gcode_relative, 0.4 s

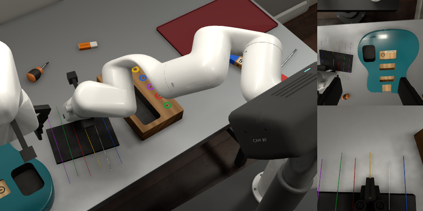R 509 78 31, 46 -7 -88, -16 -99 0, 0. L 338 299 288, 0 0 -100, 0 100 0, 89. Camera -248 387 1164, 47 -37 -80, -54 -84 7

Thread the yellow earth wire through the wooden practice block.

T1 G91 G1 X-2.5 Y-8.5 Z30.8
